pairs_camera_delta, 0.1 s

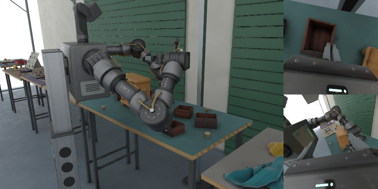R 80 -179 1176, -42 -17 89, 91 -2 42, 110. L 68 119 1486, -42 91 -6, -57 -21 79, 5. Base. Camera 574, -3 -96 -27

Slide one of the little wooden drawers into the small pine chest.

R: position x=+0 y=+0 z=+0 | L: position x=+8 y=-43 z=-4 rotation rx=-0.3 ry=-9.9 rz=-2.9 grip=-5
